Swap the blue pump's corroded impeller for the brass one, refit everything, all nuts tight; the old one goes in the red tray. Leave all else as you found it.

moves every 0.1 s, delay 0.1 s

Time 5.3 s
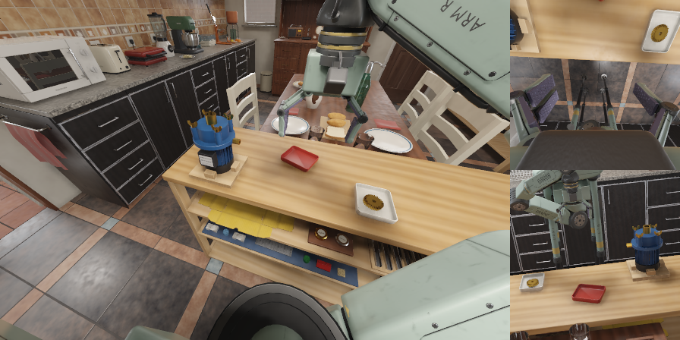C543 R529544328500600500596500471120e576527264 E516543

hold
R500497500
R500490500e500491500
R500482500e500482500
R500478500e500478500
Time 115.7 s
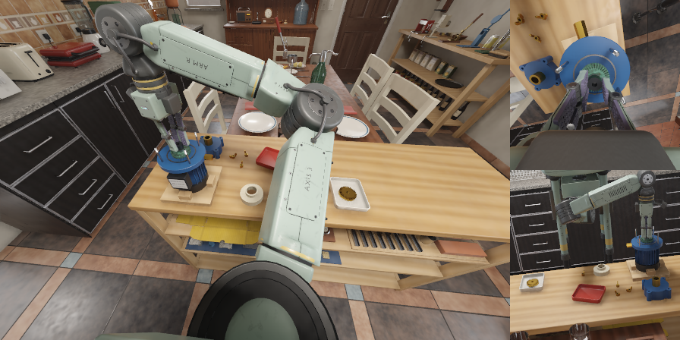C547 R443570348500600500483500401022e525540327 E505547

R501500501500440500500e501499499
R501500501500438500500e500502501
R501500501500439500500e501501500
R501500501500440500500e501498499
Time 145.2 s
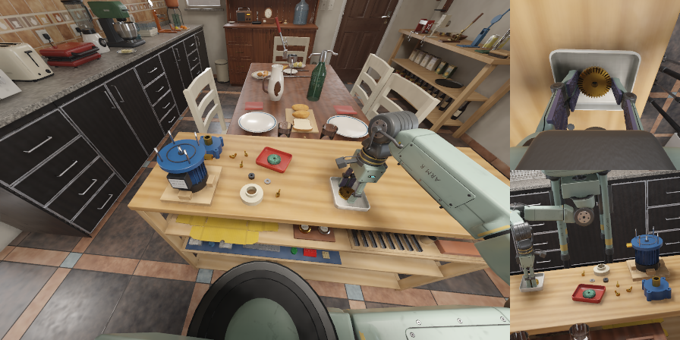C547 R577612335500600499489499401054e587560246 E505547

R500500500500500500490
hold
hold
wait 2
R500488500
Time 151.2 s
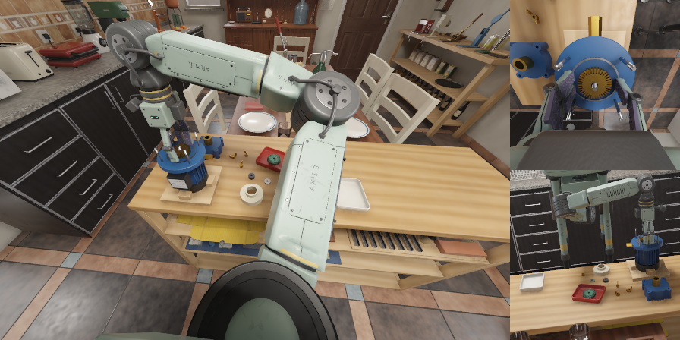C547 R443575348500600500489500401068e527534323 E505547

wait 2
R500488500
R500475500
R500465499
R503463500501500500496
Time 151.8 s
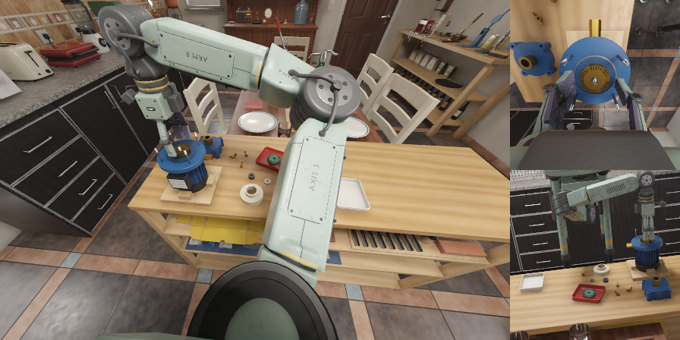C547 R443567348500600500489500401068e526530322 E505547

R518469501
R536481502500500499491
R551494503
R558506503499500500492
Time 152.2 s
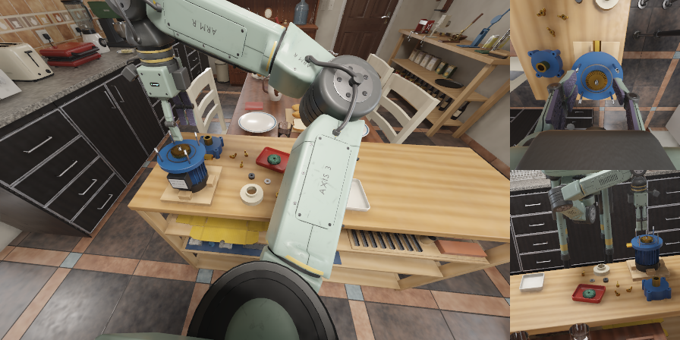C547 R456557348500600501489501401059e534528317 E505547

R560517503
R557525502500500500492
R551534502500500499500
R547541502499500499492
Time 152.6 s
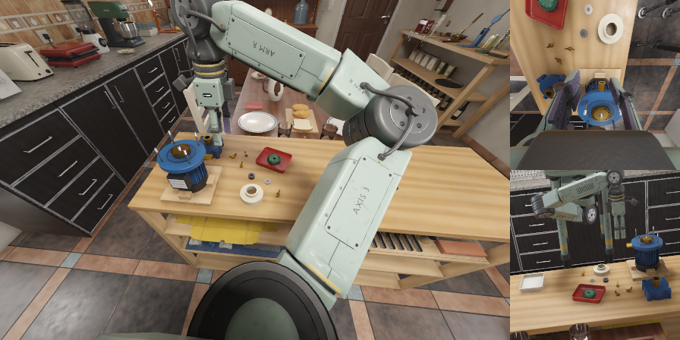C547 R479567349499600501489501401048e554538309 E505547

R544544502e536517473
R545546502500500500492e534516470
R544544502e530522473
R541544502500500500496e526521474
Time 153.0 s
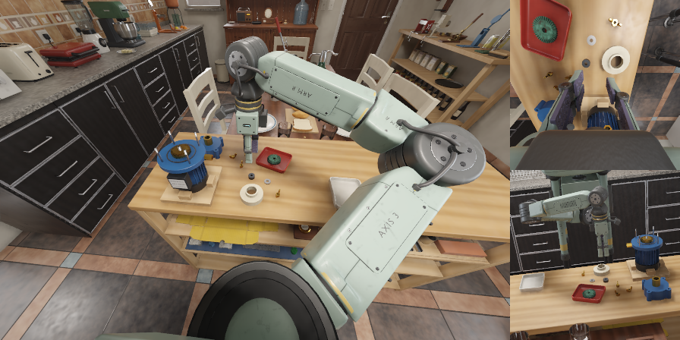C547 R498586350500600500489500401037e569547298 E505547

R534543502e521518477
R524538500
R513530500
R504520500
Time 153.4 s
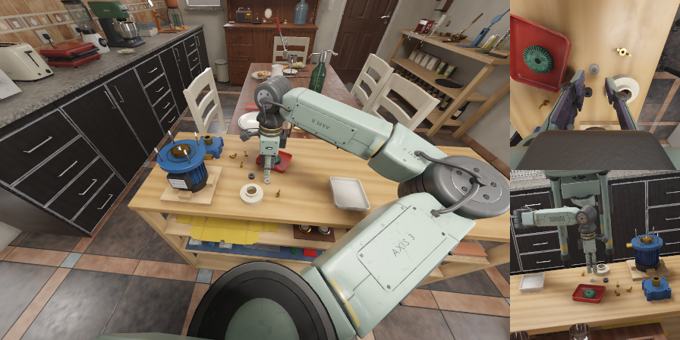C547 R509602350499600500489500401035e576555290 E505547

R501510500
R500503500
hold
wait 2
R499507500
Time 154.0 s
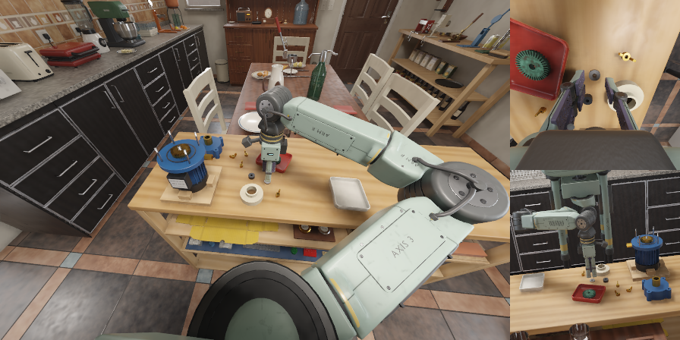C547 R509605350500600500489500401035e576556290 E505547

R500515500
R500518500
R500516500
R500512500
